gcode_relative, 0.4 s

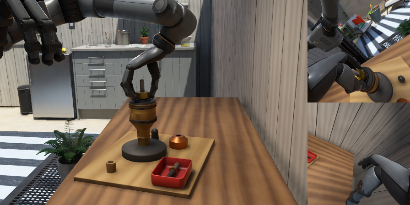R 506 10 351, 0 0 -100, 100 0 0, 96, tips 17 -13 122, 29 106 123, 6 107 125, -18 107 121. L 464 438 192, 0 0 -100, 89 46 0, 33, tips 16 -22 124, 26 -71 125, 6 -72 124, -14 -67 121. Base. Camera 914 -341 398, -46 85 -25, 89 46 -2

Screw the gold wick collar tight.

T2 G91 G1 X-0.1 Y-0.3 Z0.5 A0.1 B0.1 C31.9 S39.2
T2 M100 (thumb) 0.0 2.6 0.0
T2 M100 (index) 0.1 -3.3 0.1
T2 M100 (middle) 0.0 0.5 0.1
T2 M100 (ring) -1.4 -7.9 0.1
